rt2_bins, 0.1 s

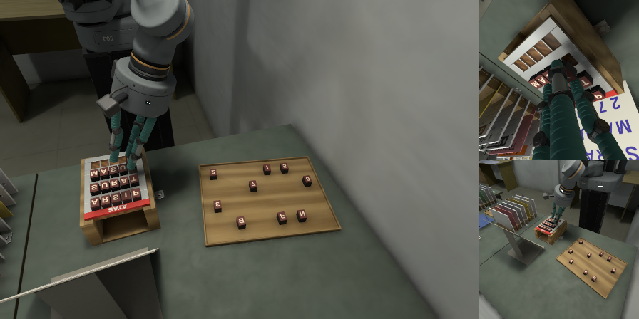R 528 -29 126, 0 -38 -92, -1 92 -38, 26. Camera 1000 28 562, -65 27 -71, 34 94 5

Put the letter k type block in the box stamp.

0 128 128 126 128 128 128 211
